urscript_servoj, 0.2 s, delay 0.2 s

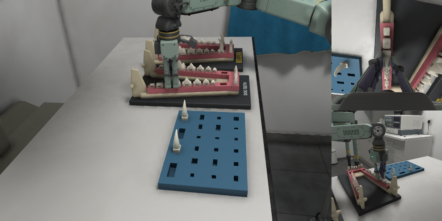R joints 46 98 -84 96 -82 95 -134, 751 25 76, 0 0 -100, 9 -100 0, 20. Torso joints 617. Camera 599 960 538, 16 -84 -52, -99 -15 -7
servoj([0.8045, 1.7040, -1.4712, 1.6823, -1.4255, 1.6516, -2.3444])
rq_move(214)
set_torso([0.617])

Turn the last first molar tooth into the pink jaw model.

rq_move(192)
